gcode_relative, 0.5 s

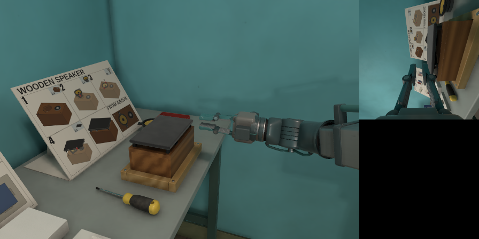R 623 -365 166, 100 0 -1, -1 0 -100, 15. Base. Camera 438 286 466, 34 -85 -40, -93 -37 -1

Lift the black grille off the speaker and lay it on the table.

G91 G1 X31.1 Y-13.2 Z-44.7 A-0.2 B-0.2 C0.2 S14.5
